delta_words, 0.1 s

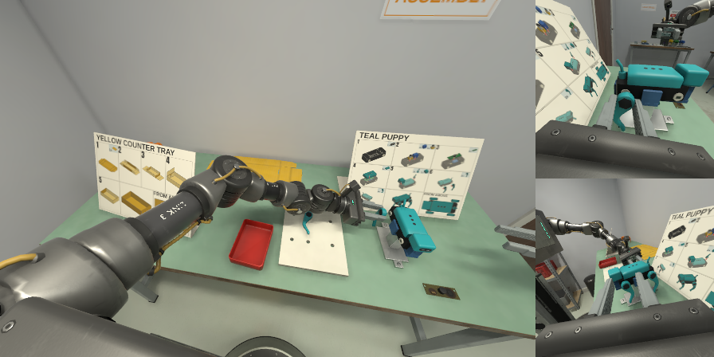R 568 406 230, -91 10 41, 41 0 91, 38. L 366 503 375, 97 21 -10, -14 17 -98, 29. Base. Camera 604, 0 68 73, 100 0 0

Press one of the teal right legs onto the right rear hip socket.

R right 0 L right 8 close 10 B500500500
